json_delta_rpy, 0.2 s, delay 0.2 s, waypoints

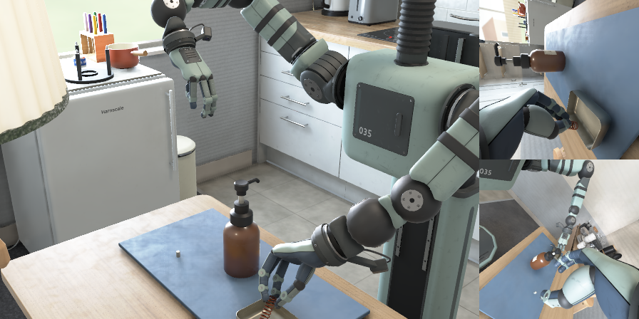R 449 -192 1081, 0 1 -100, 10 100 1, 44, tips 12 11 104, 20 67 105, 5 67 106, -8 34 55. L 538 143 871, 59 1 -81, -1 100 0, 1, tips 13 -31 104, 17 -40 104, 3 -49 106, -10 -40 102. Base. Camera 1004 659 1417, -56 -73 -40, -79 61 0

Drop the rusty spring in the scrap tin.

{"right": {"position": {"x": 0.4, "y": -0.5, "z": -0.3}, "rotation": {"roll": 0.0, "pitch": 0.1, "yaw": 0.3}, "grip": 0.53, "thumb": {"thumb_x": -0.5, "thumb_y": 0.1, "thumb_z": 0.6}, "index": {"index_x": 0.0, "index_y": 0.1, "index_z": 0.0}, "middle": {"middle_x": 0.0, "middle_y": 0.1, "middle_z": 0.0}, "ring": {"ring_x": 0.0, "ring_y": 0.1, "ring_z": -0.5}}, "left": {"position": {"x": -0.1, "y": 2.1, "z": -20.8}, "rotation": {"roll": 0.0, "pitch": 0.4, "yaw": 0.0}, "grip": 0.04, "thumb": {"thumb_x": 0.0, "thumb_y": 1.1, "thumb_z": 0.0}, "index": {"index_x": 0.7, "index_y": -0.5, "index_z": 0.4}, "middle": {"middle_x": 0.1, "middle_y": -1.0, "middle_z": 0.0}, "ring": {"ring_x": 0.0, "ring_y": -0.9, "ring_z": 0.0}}, "base": {"forward": 0.0, "left": -0.1, "turn_left": 0.0}}
